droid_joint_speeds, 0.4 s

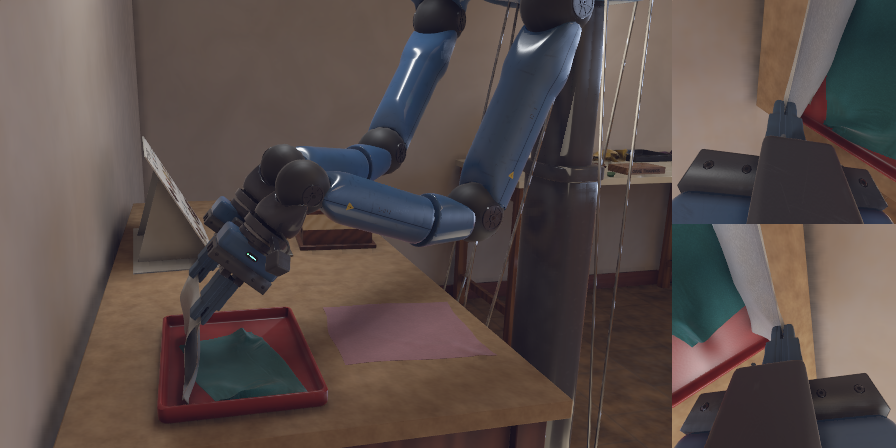R joints -39 36 61 -28 -69 -44, 663 130 127, 64 -4 -77, 76 -6 64, 2. L joints 13 19 90 11 -71 -107, 676 310 127, 64 -4 -77, -76 5 -64, 2. Torso joints 716. Base. Camera 745 1163 460, -29 -93 -24, -96 29 1

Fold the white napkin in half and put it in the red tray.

[-0.05, -0.10, 0.09, -0.03, -0.01, 0.05, 1.00, 0.03, -0.12, 0.08, 0.02, 0.03, -0.04, 1.00, 0.000, 0.000, 0.000, 0.000]
